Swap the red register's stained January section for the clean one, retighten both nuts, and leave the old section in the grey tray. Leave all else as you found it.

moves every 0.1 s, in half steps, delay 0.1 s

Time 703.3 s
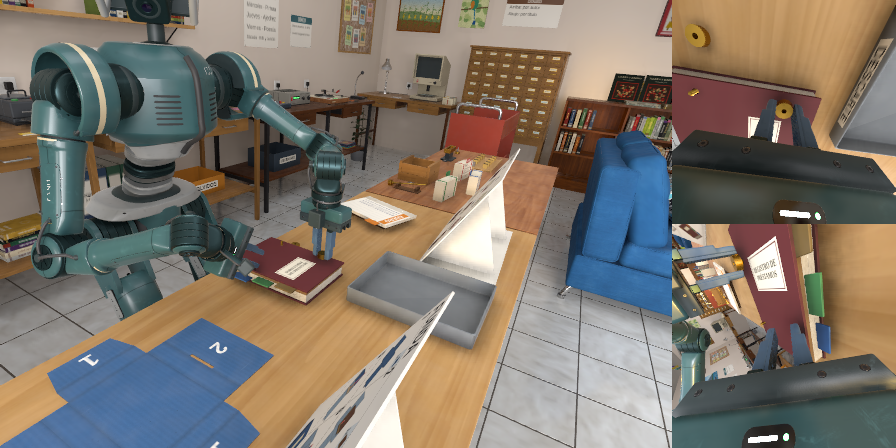C523 R462610450541557571472582450019e369603426 L496611462500600499584500446023e492567536

hold
L500500500
L500500500500518502500
L500500500500564502500
L502500500500602500500
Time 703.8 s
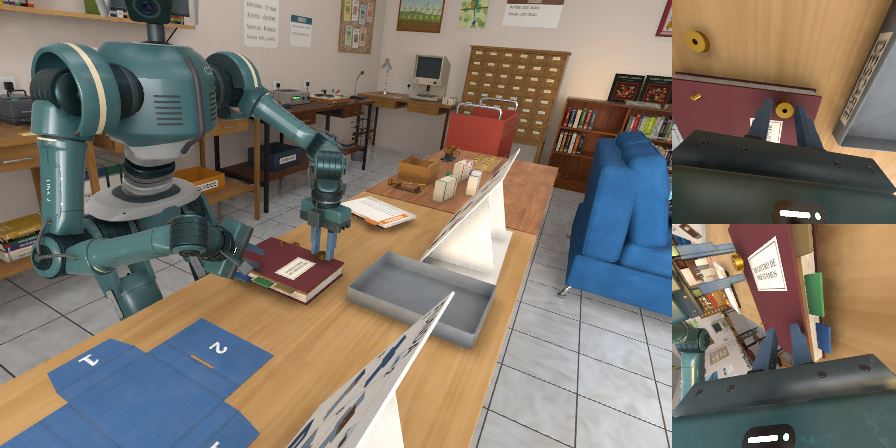C523 R462610450541557571472582450019e369603426 L496611462499600499578500437032e492567536

L502500500498618500500
L500500500498620500500
L500500500500620500500
L502500498500620500500
L502500500500620502500
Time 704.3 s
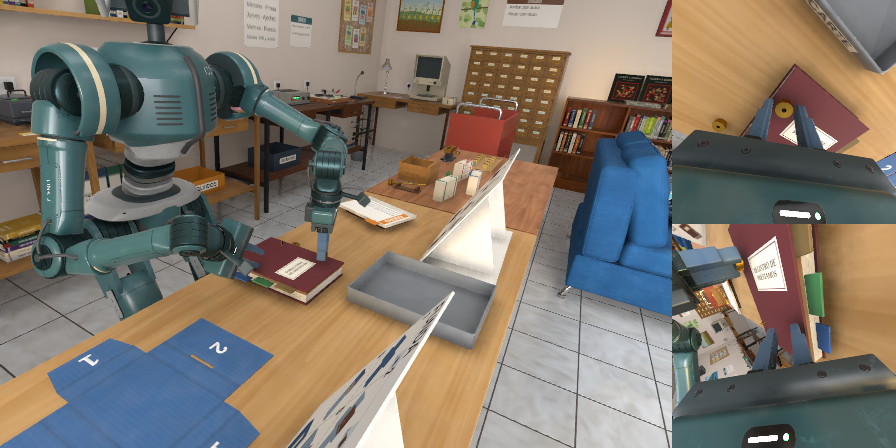C523 R462610450541557571472582450019e369603426 L496611462500600499479499402032e495561537

L500500500500618502500
L502500500500622500500
L502500500498620500500
L500500500498618500500
L500500500500622500500
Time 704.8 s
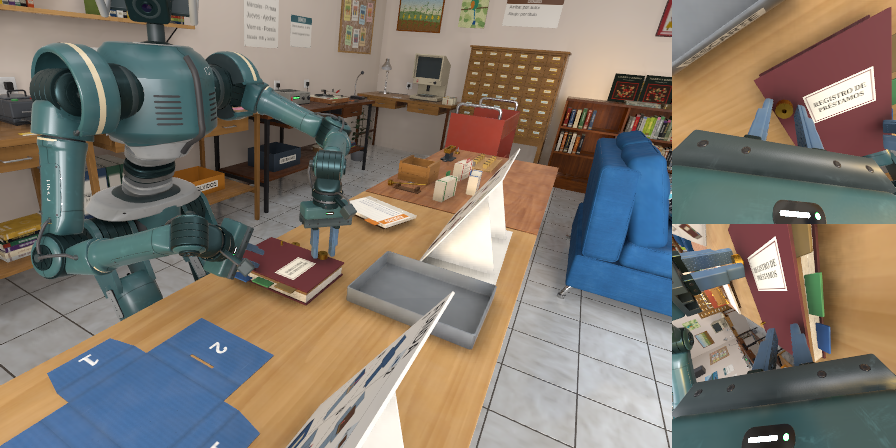C523 R462610450541557571472582450019e369603426 L496611462500600499403499475032e498555537

L502500498500622500500
L500500500500620502500
L500500500500618502500
L500500500500620500500
L500500500500620500500
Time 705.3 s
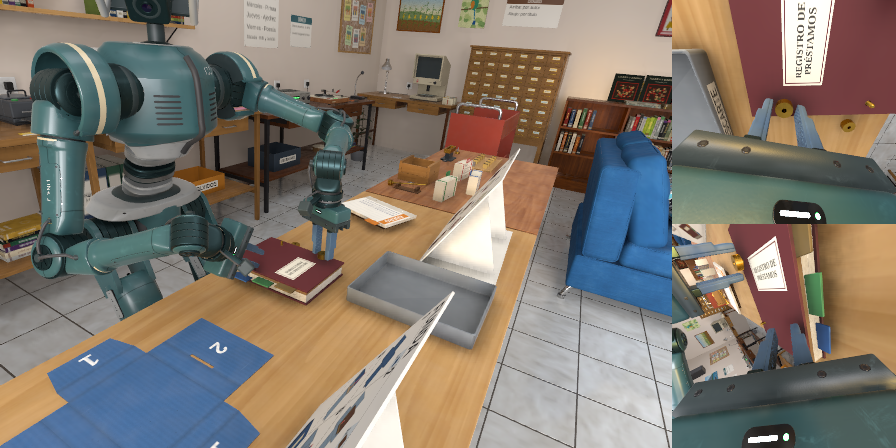C523 R462610450541557571472582450019e369603426 L496611462499600499436500577032e499550537

L502500498500620500500
L502500500500618500500
L500500500500620500500
L500500500500622502500
L500500498500620502500
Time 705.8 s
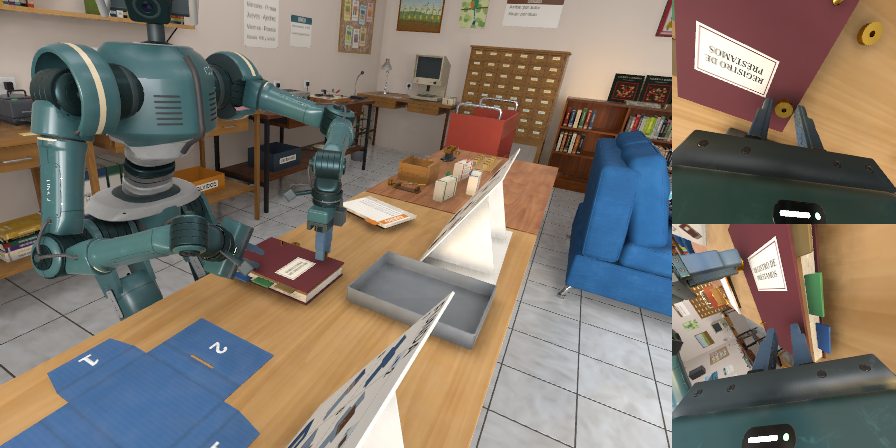C523 R462610450541557571472582450019e369603426 L496611462500600499541501591032e500547537

L502500500500620500500
L500500500500602500486
L500502500500556500500
hold
hold
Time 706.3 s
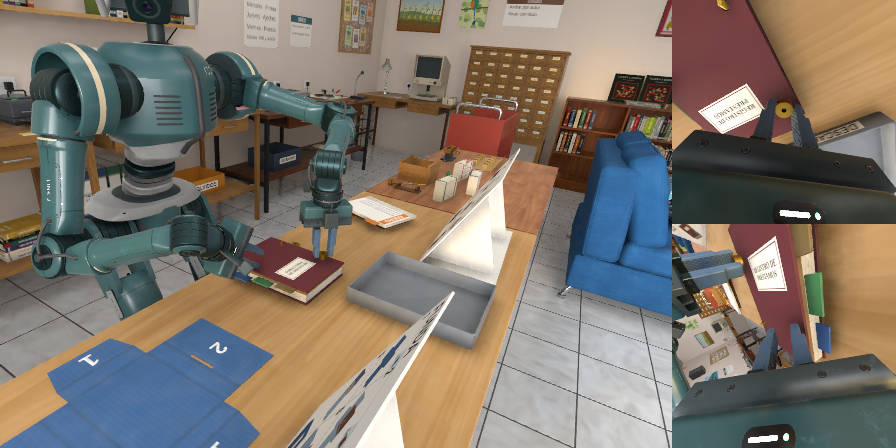C523 R462610450541557571472582450019e369603426 L496611462499600499594501533023e500544536

L502500500500480500500
L500500500500436500493
L500500500500396500500
L500502500500382500504
L500502500500380500500
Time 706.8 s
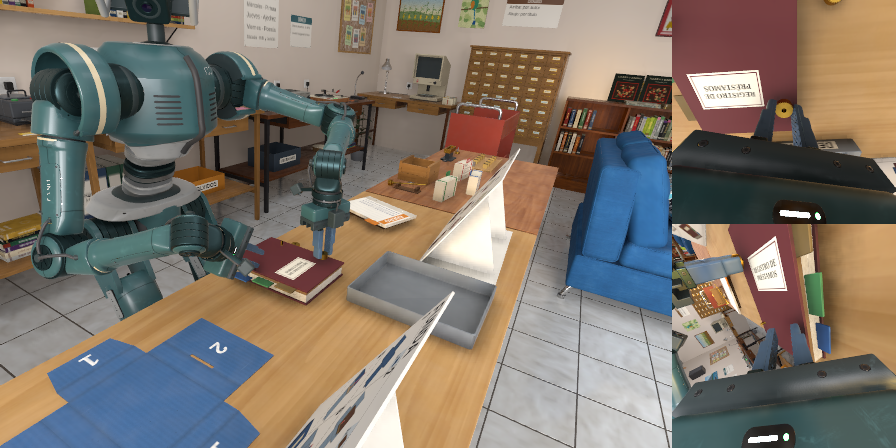C523 R462610450541557571472582450019e369603426 L496611462500600499564501577023e500545536

L500500500500380500500
L500500500500380500500
L500502500500380500500
L502502500500382500500
L500500500500378500500
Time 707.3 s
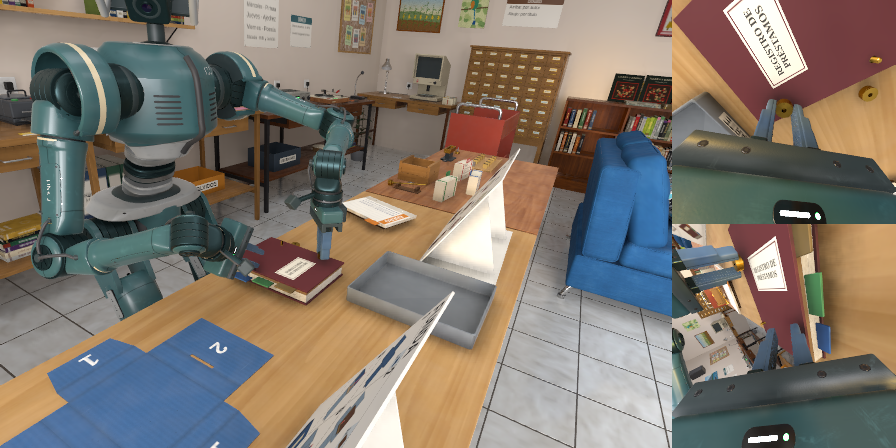C523 R462610450541557571472582450019e369603426 L496611462500600499459501591023e500548537

L500500500500380500500
L500500498500380500500
L500502500502380500500
L500502500502380500500e492524499
L500500500500380500500
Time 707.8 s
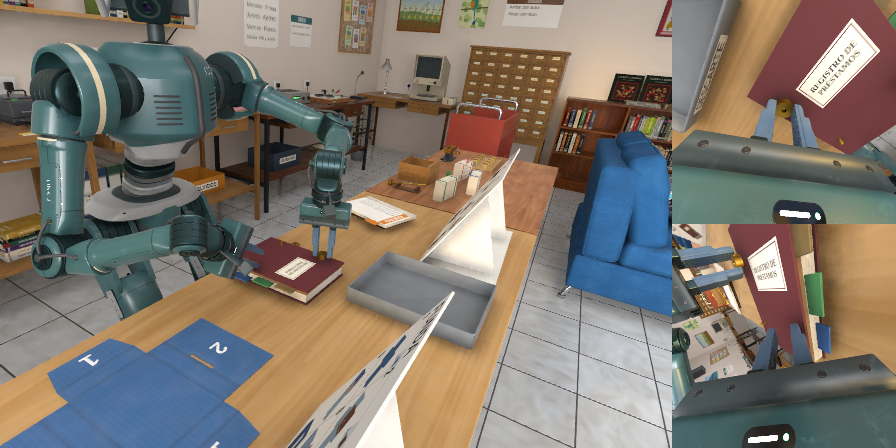C523 R462610450541557571472582450019e369603426 L496611462500600499400500503023e498552537

L500502500500380500500
L500502500500382500500
L500502500502380500500
L500502500502380500500
L500502500502380500500
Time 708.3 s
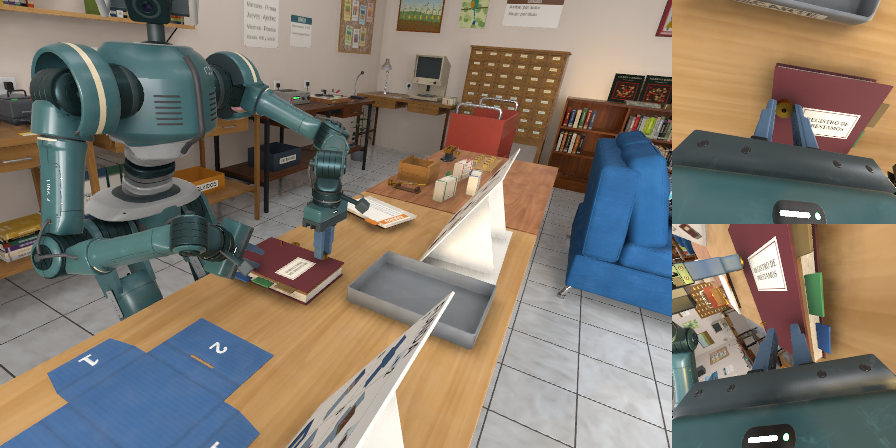C523 R462610450541557571472582450019e369603426 L496611462499600499455499411023e496558537

L500502500502382500500
L500502500500380500500
L500502500500380498500
L500502500502380500500
L498500500502400500500
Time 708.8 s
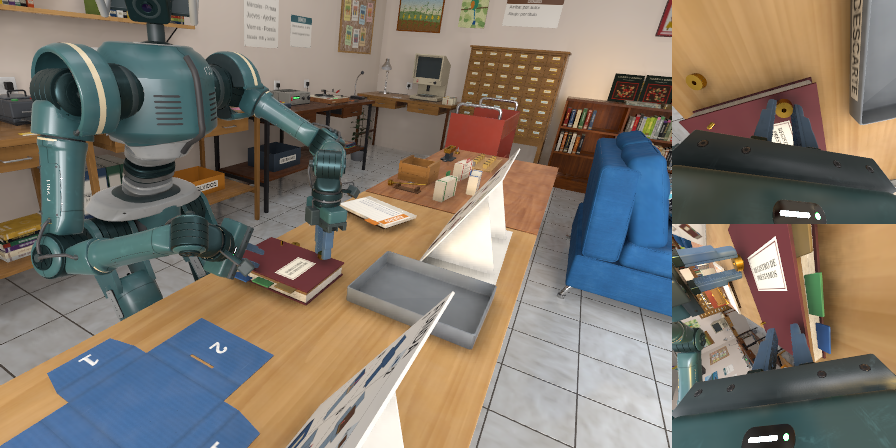C523 R462610450541557571472582450019e369603426 L496611462500600499560499420023e494564537

L500498500500444500500
hold
hold
hold
L500498500500500500510
L500498500500500500508
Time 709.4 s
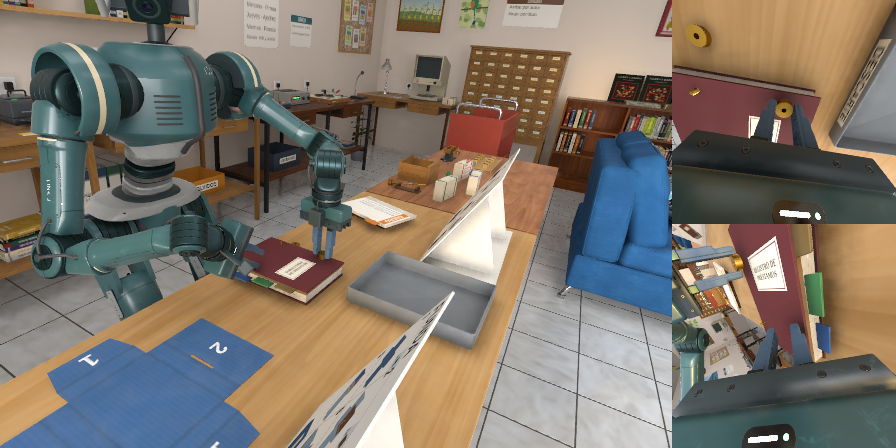C523 R462610450541557571472582450019e369603426 L496611462500600499584500446023e492566536

hold
L500500500
L500502500500518500500
L500502500500564500500
L502500500500602500500
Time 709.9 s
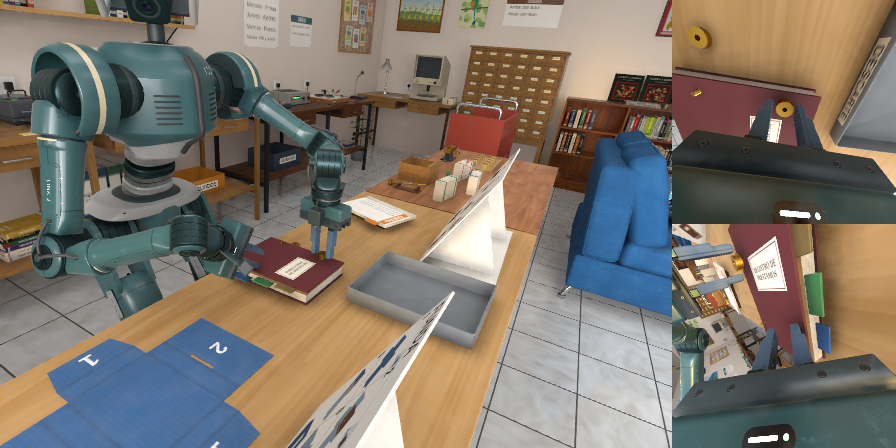C523 R462610450541557571472582450019e369603426 L496611462500600499582499442031e493566537

L502500500500618502500
L502500500500620502500
L500500498500620500500
L500500498500620500500
L500500500498622500500
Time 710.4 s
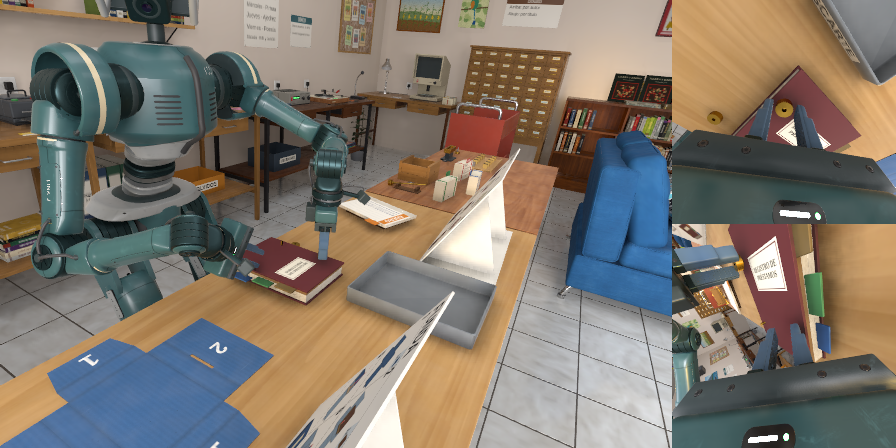C523 R462610450541557571472582450019e369603426 L496611462500600499492499400031e496560537

L502500500498620500500
L502500500500622500500
L502500500500622500500
L500500500500620502500
L500500500500620502500
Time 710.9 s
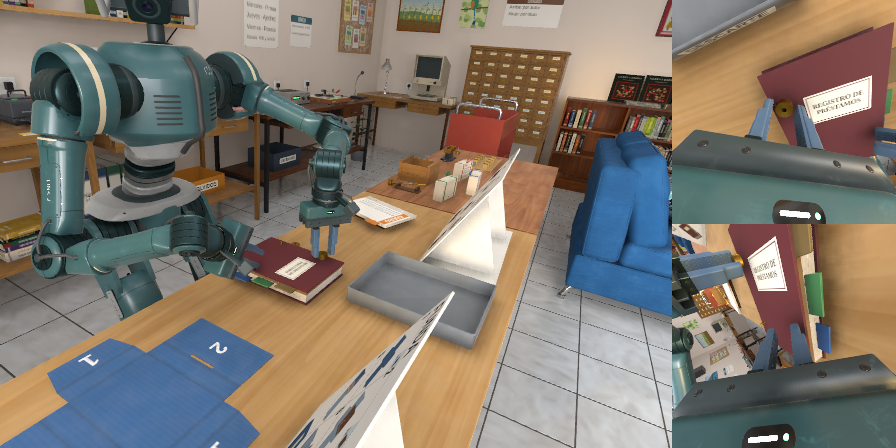C523 R462610450541557571472582450019e369603426 L496611462500600499406500465031e498554537

L500500498500620500500
L502500500500618500500
L500500500500620500500
L500500500500620502500
L500500500500620502500
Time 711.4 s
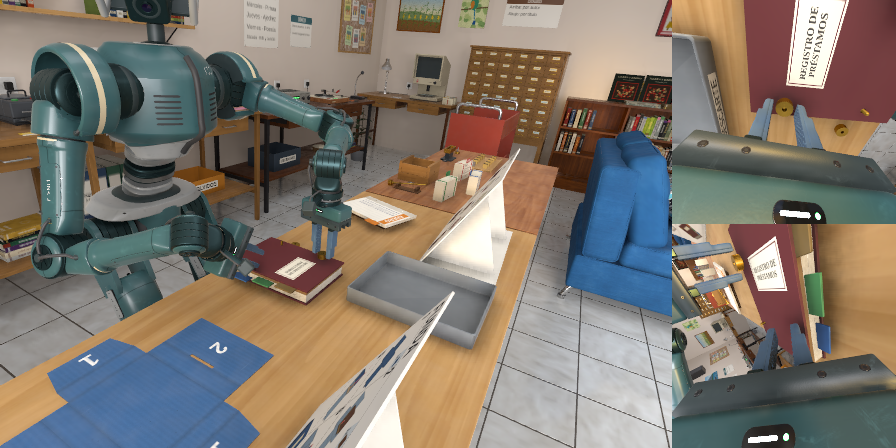C523 R462610450541557571472582450019e369603426 L496611462500600499427500569031e499550537

L502500498500620500500
L502500498500620500500
L500500500500622500500
L500502500500620502500
L500500500500622502500
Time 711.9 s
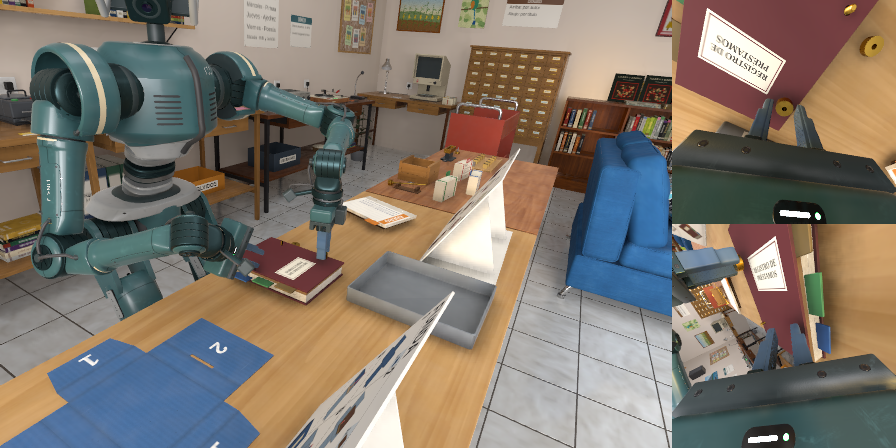C523 R462610450541557571472582450019e369603426 L496611462500600499530501595031e500546536

L500500500500620500500
L500500500500602500487
L502500500500558500500
hold
hold
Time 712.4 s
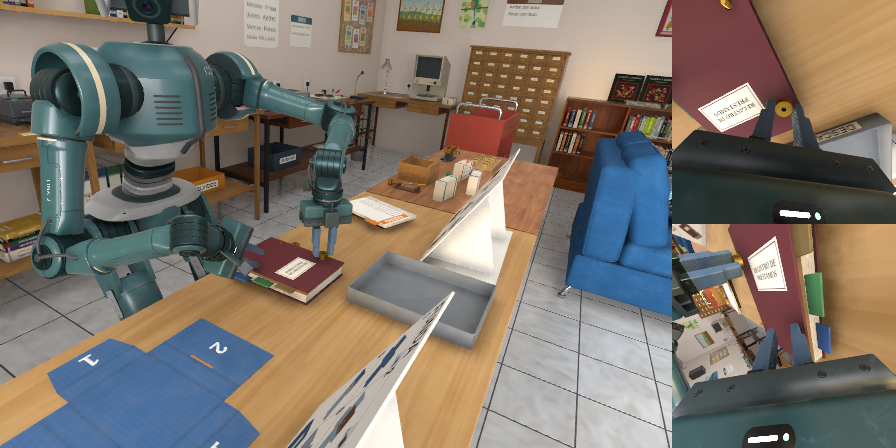C523 R462610450541557571472582450019e369603426 L496611462500600499594501534024e500544536

L500500500500480500500
L500500500500434500492
L500500500500396500500
L500500500500382500500
L500500500500380500500
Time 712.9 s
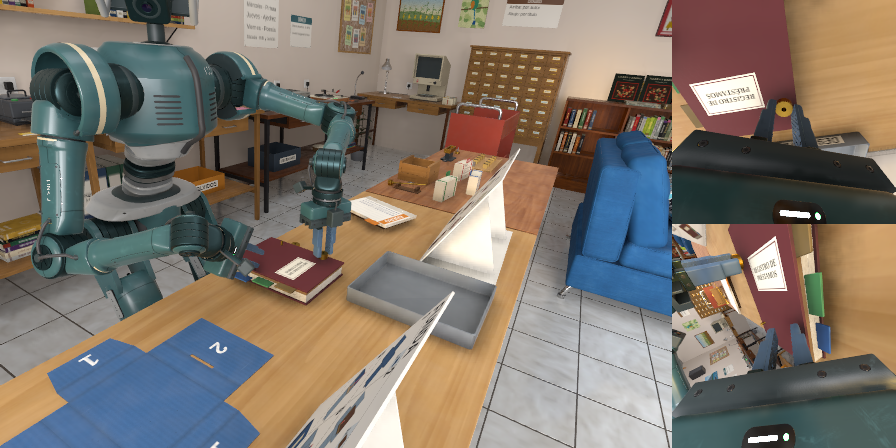C523 R462610450541557571472582450019e369603426 L496611462500600499572501569023e500545536

L500502500500380500500
L500502498500380500500
L500500498500380500500
L500500500500380500500
L500500500500380500500
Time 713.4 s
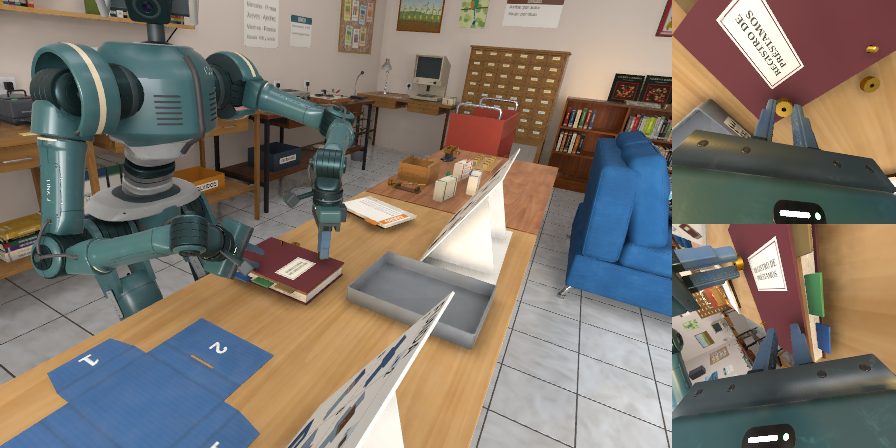C523 R462610450541557571472582450019e369603426 L496611462499600499469500595023e500548536

L500500500500378500500
L500500500500380500500e494522501
L500500500500380498500
L500502500502380500500
L500500500502380500500
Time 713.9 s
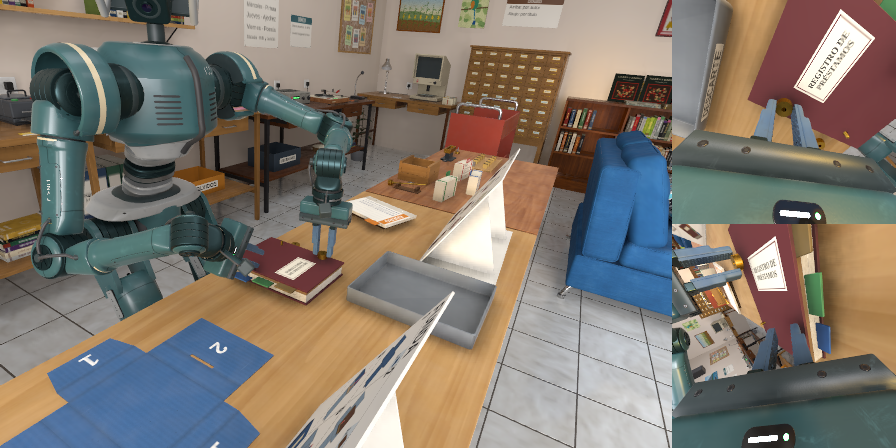C523 R462610450541557571472582450019e369603426 L496610462500600499401500514023e498553537

L500500500500380500500
L500500500500380498500
L500502500500380500500
L500502500502378500500
L500500500502382500500
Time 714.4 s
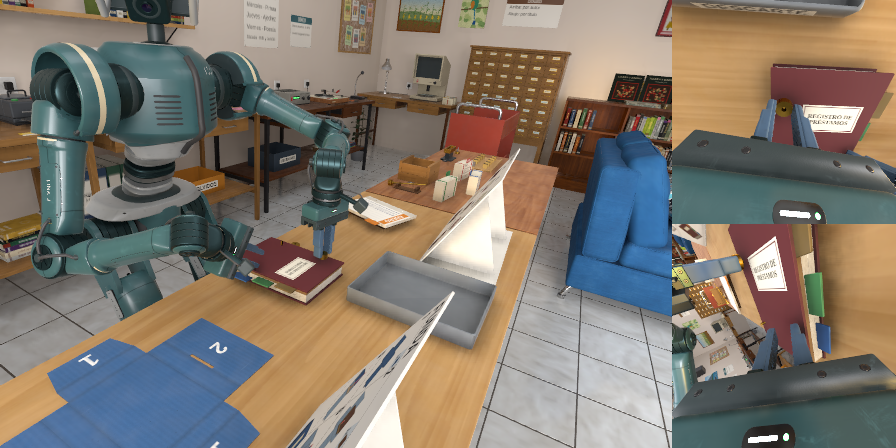C523 R462610450541557571472582450019e369603426 L496610462500600499445499416023e497557537

L500500500500380500500
L500500500500378500500
L500500500502382500500
L498502500502382500500
L500500500500398500500
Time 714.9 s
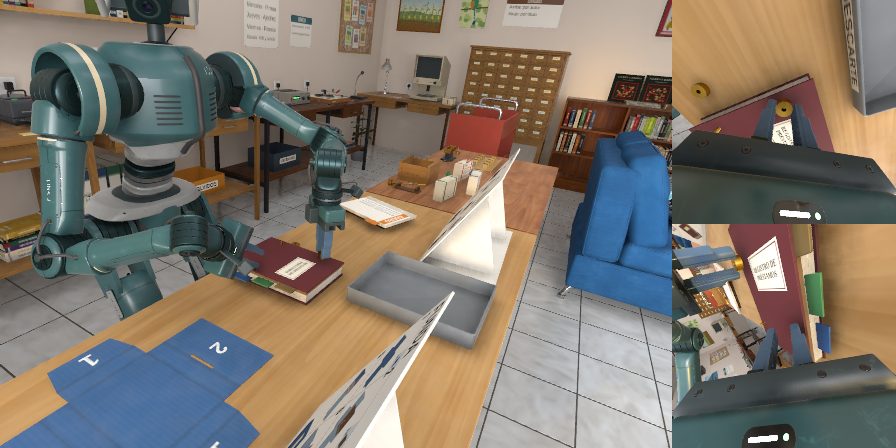C523 R462610450541557571472582450019e369603426 L496610462500600499550499414023e494563537

L500498500500444500500
hold
hold
L500496500
L500492500
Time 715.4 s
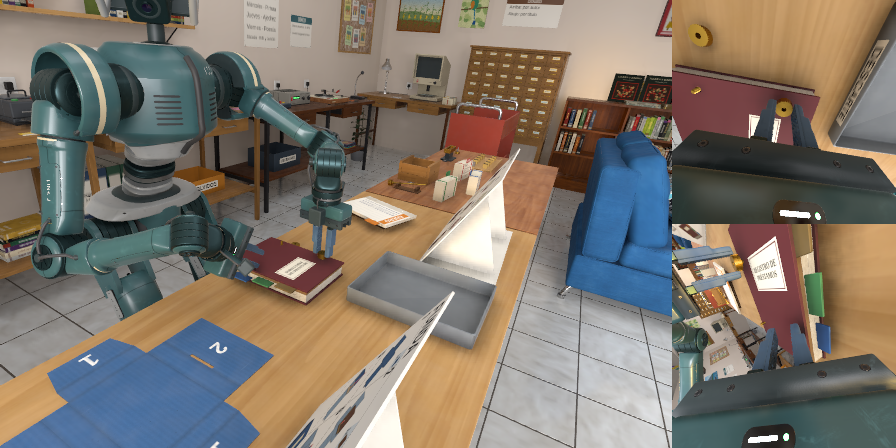C523 R462610450541557571472582450019e369603426 L496610462500600499585499447023e493565536

L500488500
L500484502
L505482505
L510484513
L516492528
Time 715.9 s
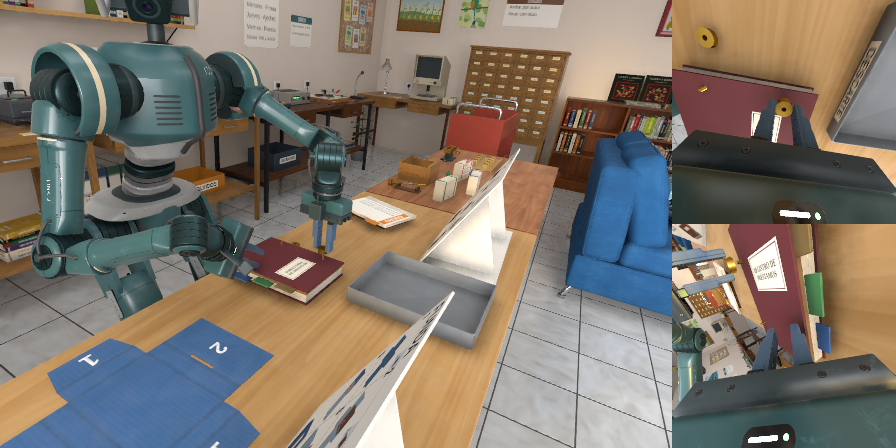C523 R462610450541557571472582450019e369603426 L497607462500600499584500446023e494564537

L521500540
L526510545
L526520543
L518532534
L513542523
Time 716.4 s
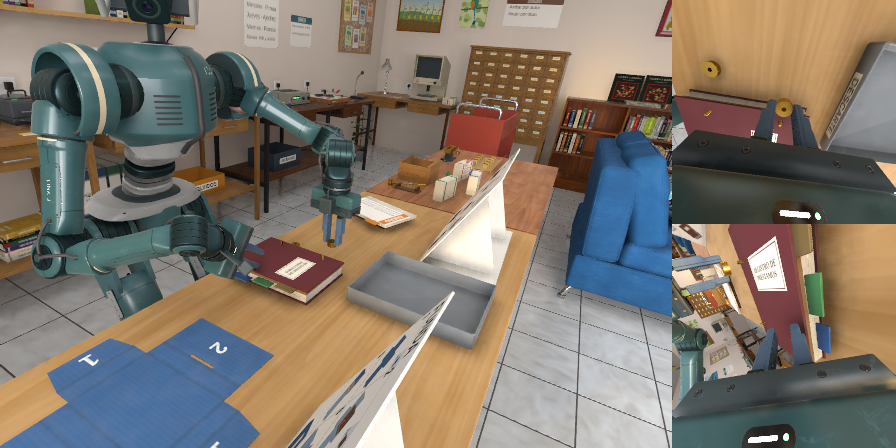C523 R462610450541557571472582450019e369603426 L502608472500600499584500446023e495564546

L507544509
L502544504
L500532500
L500524500
L500514500
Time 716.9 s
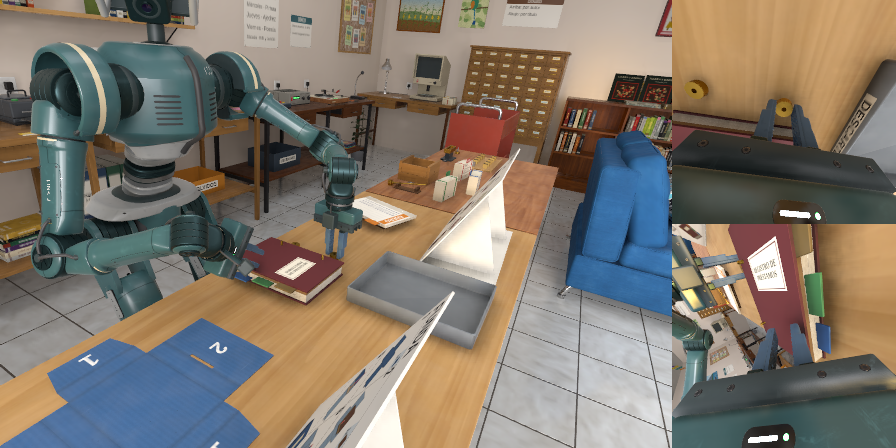C523 R462610450541557571472582450019e369603426 L504618475500600499584500446023e493567550

L500508500
hold
L502502500500500500510
hold
hold
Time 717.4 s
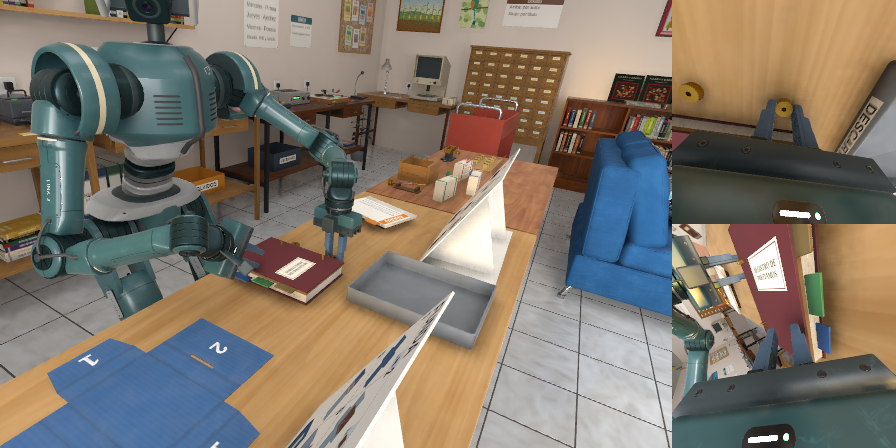C523 R462610450541557571472582450019e369603426 L504620475500600499584499446027e493568550

hold
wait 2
L500494498500502500500
L500488498500508500518
L500480498496520500500
L500474498494534503500
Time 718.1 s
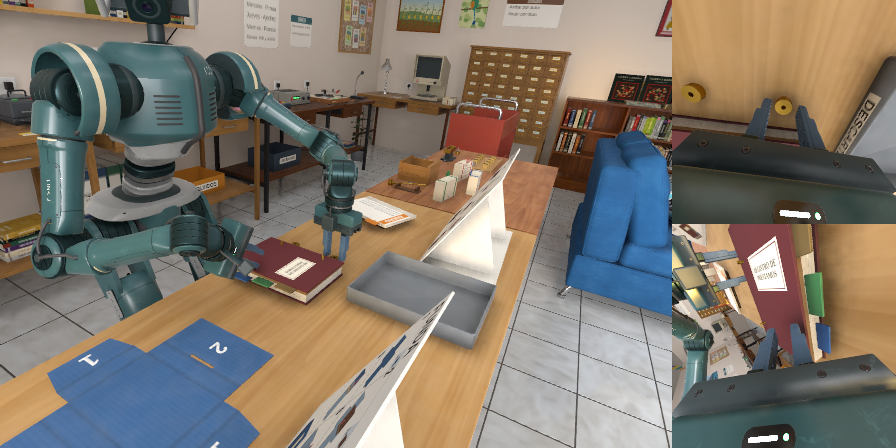C523 R462610450541557571472582450019e369603426 L504618475500600499582499443040e493568550

R498504500 L500468498490552503500
R498500500 L500464496488570501500
R498494496 L500462496484582500500
R495488491498500500500 L498464496482588500500
R492486483 L500464496481590496500
